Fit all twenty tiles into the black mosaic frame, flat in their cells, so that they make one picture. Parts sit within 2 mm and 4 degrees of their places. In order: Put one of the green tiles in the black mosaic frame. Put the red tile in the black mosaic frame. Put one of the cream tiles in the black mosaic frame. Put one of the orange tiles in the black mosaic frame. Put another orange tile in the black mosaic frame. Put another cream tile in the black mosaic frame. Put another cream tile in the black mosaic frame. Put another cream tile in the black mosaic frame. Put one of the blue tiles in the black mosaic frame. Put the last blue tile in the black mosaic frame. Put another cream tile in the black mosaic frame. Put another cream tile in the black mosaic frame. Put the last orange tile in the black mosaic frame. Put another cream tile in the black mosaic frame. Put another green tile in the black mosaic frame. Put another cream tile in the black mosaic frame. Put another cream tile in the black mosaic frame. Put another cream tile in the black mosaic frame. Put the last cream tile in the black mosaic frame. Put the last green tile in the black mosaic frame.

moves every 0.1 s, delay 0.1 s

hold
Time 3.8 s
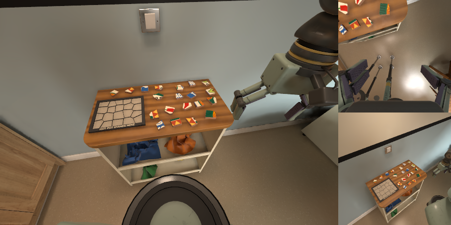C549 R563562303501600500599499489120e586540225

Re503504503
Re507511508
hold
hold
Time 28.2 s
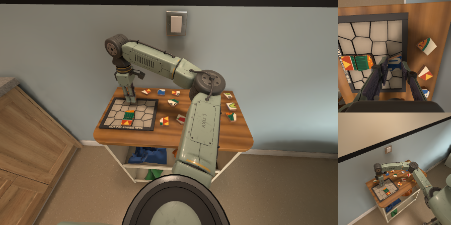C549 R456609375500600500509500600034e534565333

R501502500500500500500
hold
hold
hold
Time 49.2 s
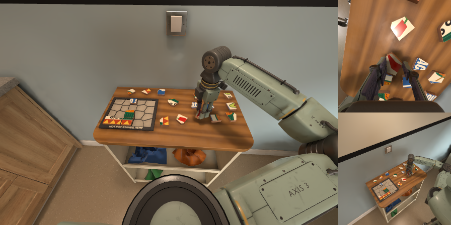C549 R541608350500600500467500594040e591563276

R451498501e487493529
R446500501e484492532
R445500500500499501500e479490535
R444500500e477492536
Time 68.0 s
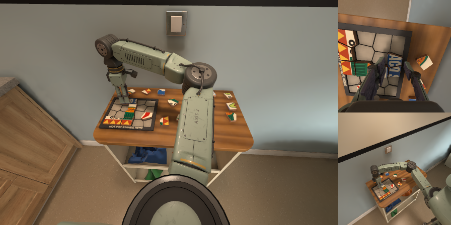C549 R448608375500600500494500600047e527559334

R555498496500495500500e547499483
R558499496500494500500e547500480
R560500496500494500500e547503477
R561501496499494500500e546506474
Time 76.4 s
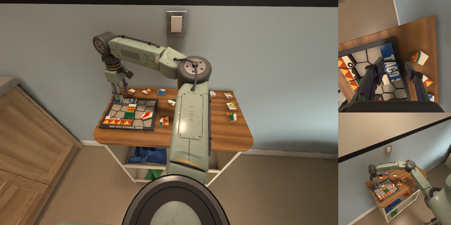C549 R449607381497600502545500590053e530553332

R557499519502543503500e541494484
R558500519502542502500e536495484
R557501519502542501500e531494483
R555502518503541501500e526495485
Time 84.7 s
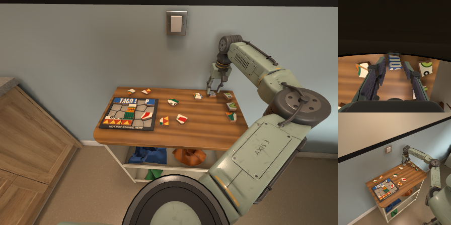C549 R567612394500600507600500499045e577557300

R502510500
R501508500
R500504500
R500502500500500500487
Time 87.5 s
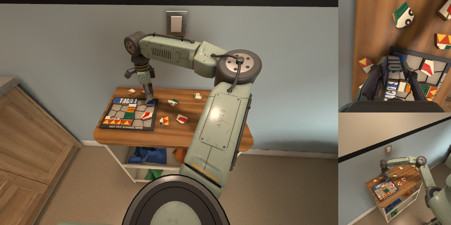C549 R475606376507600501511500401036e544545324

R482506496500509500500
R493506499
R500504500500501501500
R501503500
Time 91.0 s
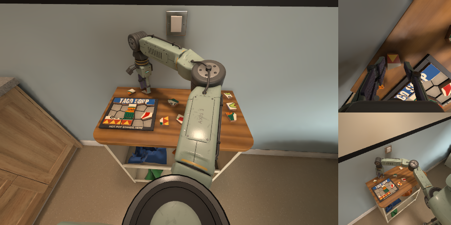C549 R471612398500600500557500418047e533556332

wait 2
R501505501
R501509502500499500500
R501510502
R501507501
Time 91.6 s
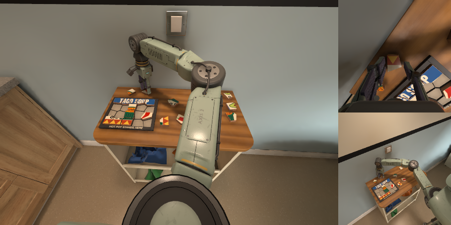C549 R471614398500600500557500418047e533557332

R501504500
R500502500500500500487
R500501500
hold
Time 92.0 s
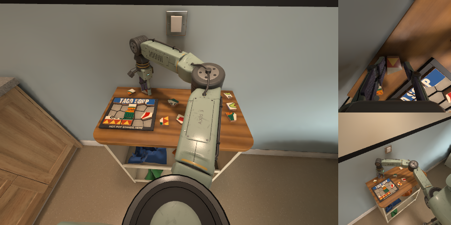C549 R471616399500600500558500418043e533558332

hold
R500499500
R500491500
R500482500500500500495
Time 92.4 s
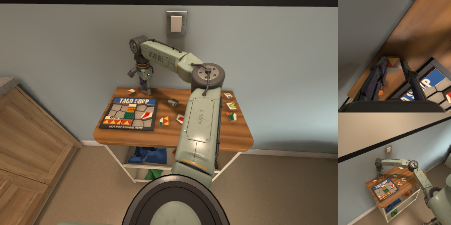C549 R471615399500600500558500418038e533558332

R500478498500497500500
R500480495500491500500e500488497
R501487489500479500500e506491496
R502494484500468500500e512497495
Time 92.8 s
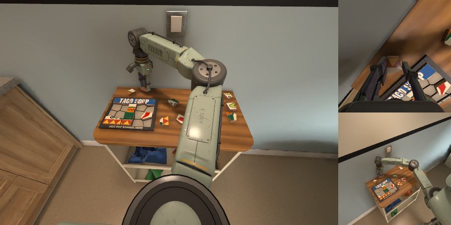C549 R471607398500600500563500422038e533554331

R503497480500460500500e516502495
R503499478500455500500e518504494
R502500476500453500500e517503494
R502500476500453500500e516503494
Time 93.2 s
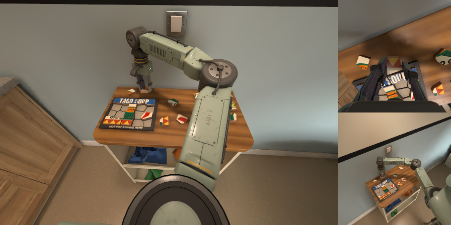C549 R473606388500600501597500477038e541554328

R503500477499454500500e515504494
R503500477499454500500e513505495
R503500476500453500500e513506495
R502500476500453500500e513507495
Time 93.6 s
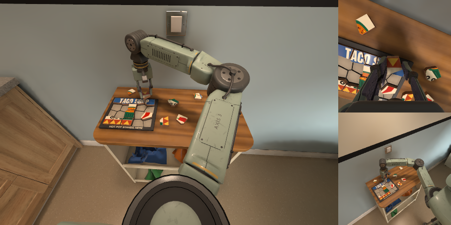C549 R474606378500600500589500545038e548556326

R502500477499453500500e512508495
R502500477499454500500e512509495
R503500477500453500500e511508495
R503499478500454500500e511507495
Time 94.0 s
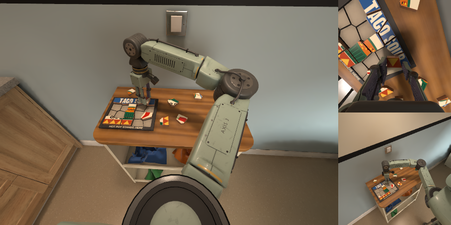C549 R475606369500600500546500589038e552559324

R502500477499453500500e509508496
R502500476499453500500e510499493
R502500476500454500500e511493491
R503499477500454500500e510499493
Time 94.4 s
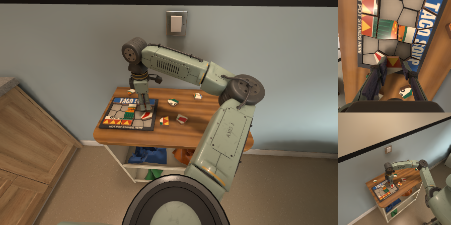C549 R476606357500600500469500595038e558560320

R503500477500453500500e509507495
R503500477499453500500e510497492
R502500477499454500500e509494492
R502501478500456500500e507503495
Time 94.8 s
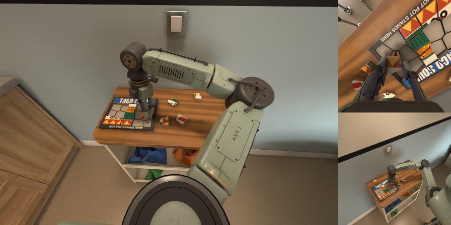C549 R477606348500600500420500560038e561560318

R502504482500463500500e506512498
R501505487499474500500e504509499
R501506493499485500500
R500506498
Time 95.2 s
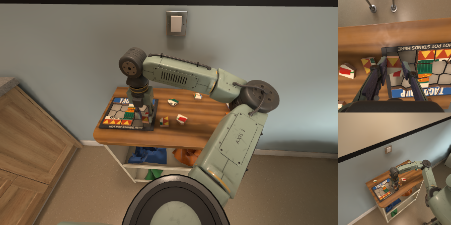C549 R478608340500600500400500507038e564563317

R500504500
R500502500500500500500
R500501500
hold
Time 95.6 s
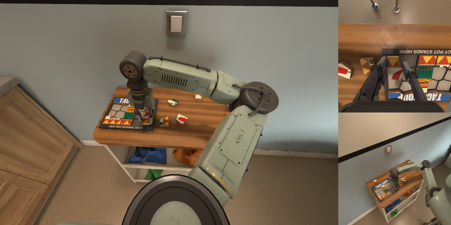C549 R478609340500600500400500505038e564564317

hold
hold
R501504501
R501509501
R501510500500499500500
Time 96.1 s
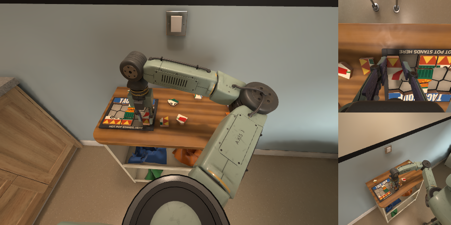C549 R478611340500600500400500505038e564565317

R500508500
R500505500
R500503500500500500510
R500501500500500500505
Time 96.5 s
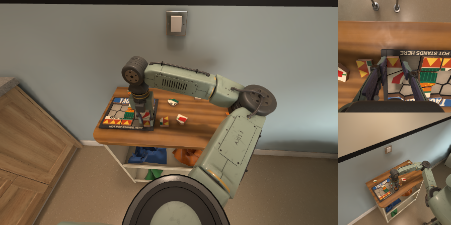C549 R478614340500600500400500504038e564567317

hold
hold
hold
hold
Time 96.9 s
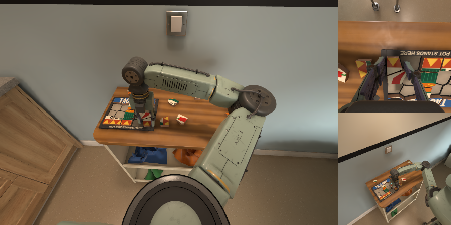C549 R478614340500600500400500504048e564567317

hold
hold
hold
hold
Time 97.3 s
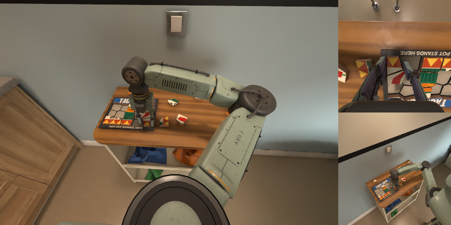C549 R478614340500600500400500504043e564567317

R500494500
R501488500500500500509
R505485501e505490495
R512487502500499500500e510482488
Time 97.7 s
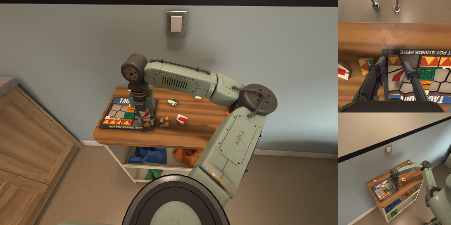C549 R479609340500600500400500504050e565564316

R527492503500496500500e520485478
R539498504500495500500e527497472
R539503504500495501500e527506472
R532507504500496500500
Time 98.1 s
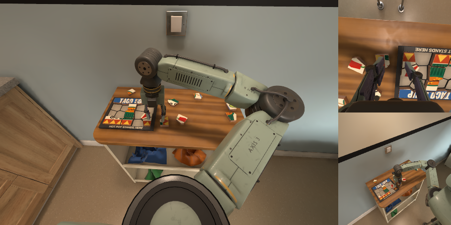C549 R493608342499600500400499498052e575562305

R519509502
R507509501500499499500
R501506500
R500503500500500500500
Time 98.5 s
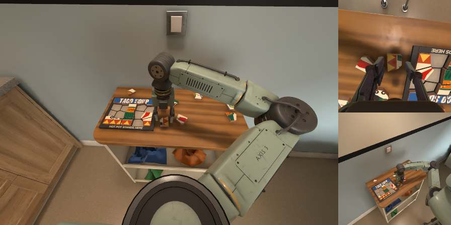C549 R498611342500600500400500495052e578565302

hold
hold
hold
R500505500
R500509500
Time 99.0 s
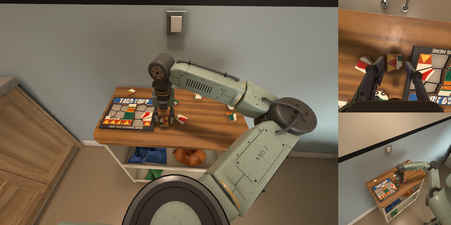C549 R498612343500600500400500495052e578566302

R501509500500499500500
R500507499
R500505499
R500502500500500500486
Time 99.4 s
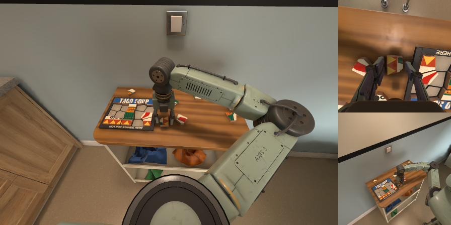C549 R499616342500600500400500495052e578568302

R500501500500501500500
R500500500
hold
R500498500
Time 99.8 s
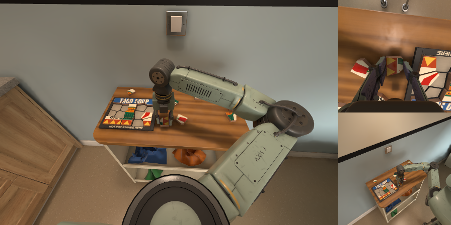C549 R499616342500600500400500495042e579568302

R500490500
R500482500500500500495
R498479500500503500500e497486501
R495480500500508500500e495483502
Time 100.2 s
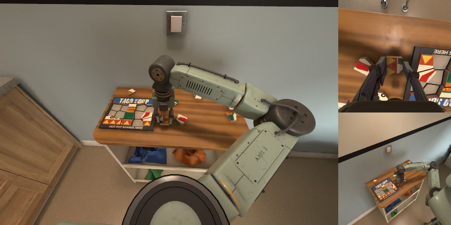C549 R498611342500600500400500496042e578564302

R488487499500518500500e492484506
R481494499500528500500e488484510
R476498499500535500500e485482512
R474500498499538500500e483482513
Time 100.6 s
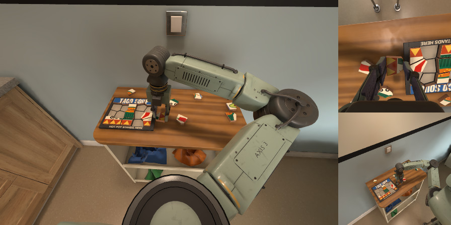C549 R493606342500600500402500522042e575559304

R473500498499540500500e482481513
R474499499500539500500e482481511
R474500498500540500500e481481510
R473500498500541500500e481491514
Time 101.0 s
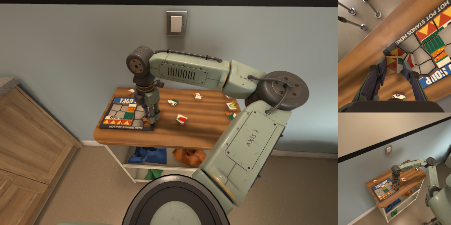C549 R481606341500600500436500577042e564548311

R474500498500540500500e482500516
R475501499500537500500e482495513
R479503499500531500500e484497511
R486505499500523500500e490509511
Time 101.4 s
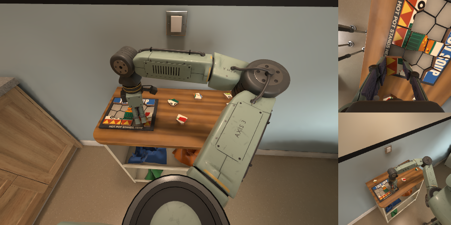C549 R469606340500600500488500599042e556547317

R493507500500513501500e496513508
R497506500e499508504
R499504499500501500500
hold
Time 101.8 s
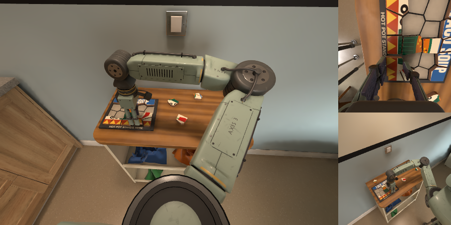C549 R466609340500600500505500600042e555551320

hold
hold
R501505501
R501509501
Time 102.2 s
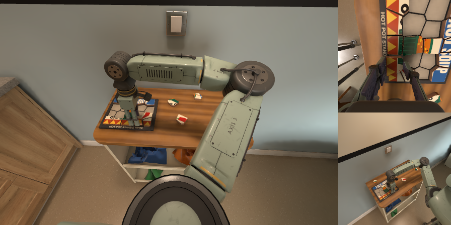C549 R467610340500600500505500600042e555551320

R500510501
R500508501
R500505500
R500502500500500500510
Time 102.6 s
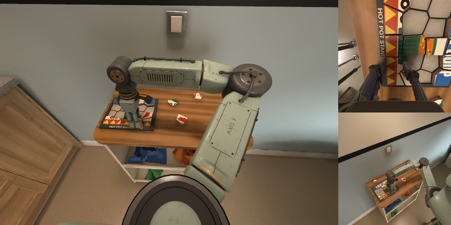C549 R467614341500600500505500600042e555553320

R500501500500500500505
hold
R500500500
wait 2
R500494500
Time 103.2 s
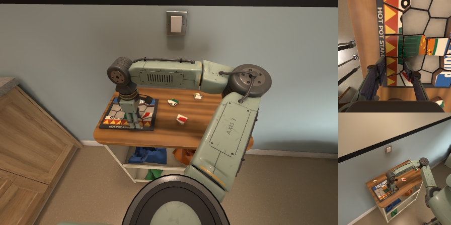C549 R467614341500600500505500600047e555553320

R501487500500500500509
R504485500500502500500
R510487501500505500500
R525491503500511500500e519491482
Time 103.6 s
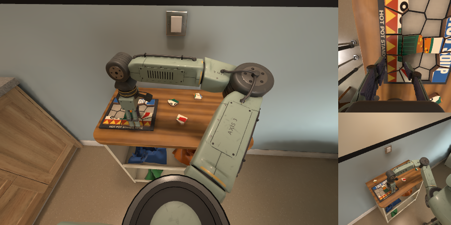C549 R468609341500600500507500600055e557551319

R539496504500517500500
R548498504500521500500
R552499505500523500500
R554500506500524499500e533499462
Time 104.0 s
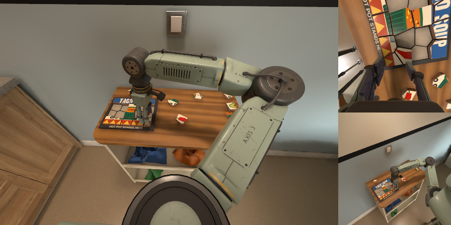C549 R485607342499600500533500594056e571550305

R554501506500524499500e529497461
R553501506500524500500e525499462
R552502505499523500500e521501465
R543505504499519499500e515502473
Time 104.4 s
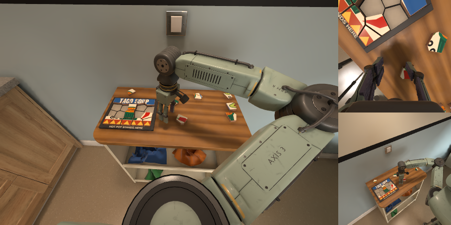C549 R509607345499600500565500576056e583550288

R529508503500513499500e509503483
R515509502500507499500
R506508501
R501506500
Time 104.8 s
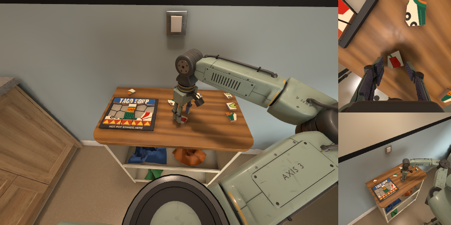C549 R520611346500600500577500564056e586552284

hold
R499501500
hold
hold
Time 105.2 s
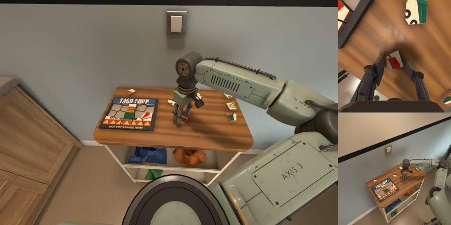C549 R520612346500600500577500564056e586552284

hold
R500505500
R500509500500499500500
R500509500
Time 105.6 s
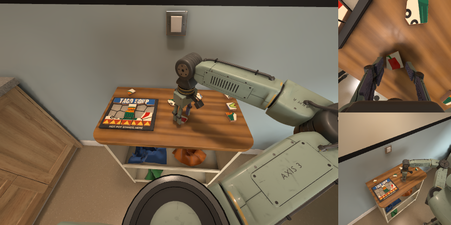C549 R520614346500600500576500565056e586553284

R500507500500499500500
R500505500
R500503500500500500486
hold
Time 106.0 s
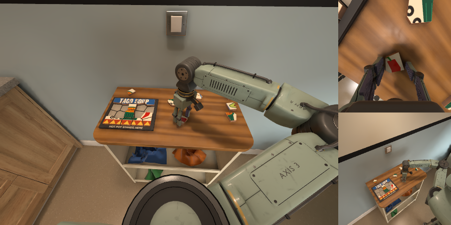C549 R520616346500600500576500565055e586555284

hold
hold
R500498500
R500490500
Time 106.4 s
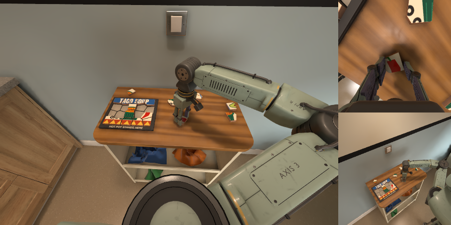C549 R520616346500600500576500565046e586554284

R499482501500501500495e498489498
R496479502500503500500e496486500
R490480503500508500500
R476486508500518500500
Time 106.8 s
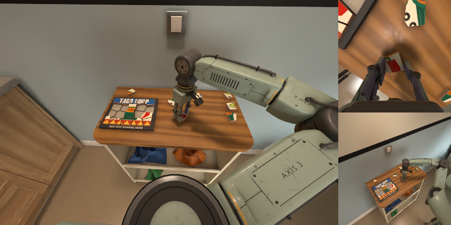C549 R519609347500600500578500563046e585551284

R462493513500529500500e479491532
R453499516500535500500e474498541
R449500517500539500500e470502544
R446500518500541500500e465502544
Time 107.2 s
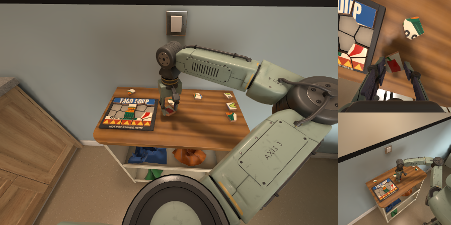C549 R499606353500600500599500515046e573547302

R448502517500539500500e464499538
R458504513501532500500e471506530
R470505510501524501500e479510522
R485506506500513501500e490508511
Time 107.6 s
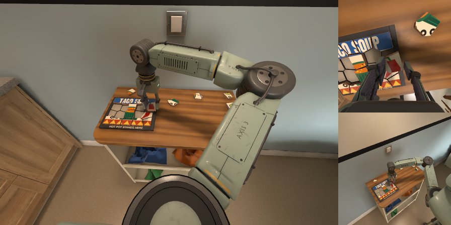C549 R480607359501600500595499467046e560549316

R494506502500505501500
R499504500
hold
hold
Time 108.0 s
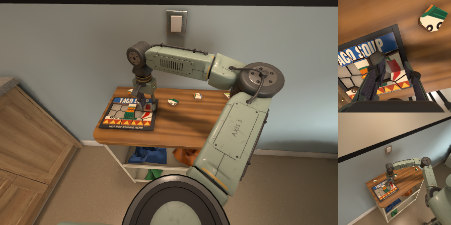C549 R479609360500600500593500463046e559550317

R500500500
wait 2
R501505501
R501509501
R501510501
R501508501
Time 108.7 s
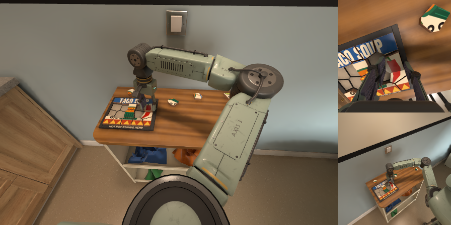C549 R479612360500600500593500463046e559552317

R500505500
R500502500500500500510
R500501500500500500505
hold
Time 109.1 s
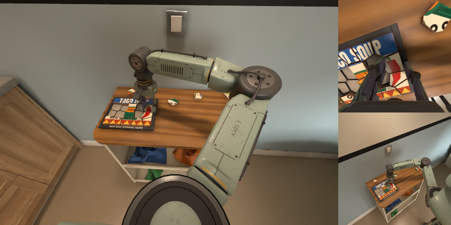C549 R479614360500600500593500463049e559553317

hold
hold
hold
R500494500
R501487500500500500505
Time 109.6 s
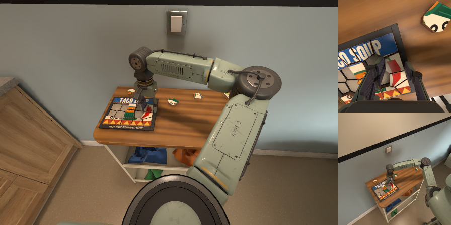C549 R479613360500600500593500463051e559552317

R505485500500499500500
R512487499500498499500
R528491497500495500500e519496483
R545495496500492500500e531501473
